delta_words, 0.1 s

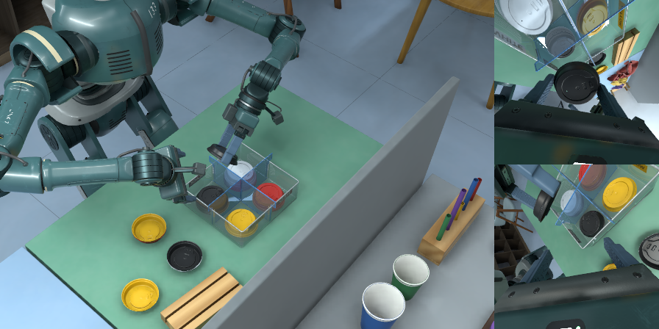R -111 1142 969, 30 78 55, 26 49 -83, 98. L -22 1130 1037, -45 74 -50, 16 -49 -86, 82. Base. Camera 2072, 2 75 66, 100 -3 0

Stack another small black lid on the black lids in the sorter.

R left 30 down 23 near 18 tipnear 12 cw 2 tipleft 7 L left 10 down 15 near 9 tipaway 10 cw 1 tipright 10 close 2 B500500500
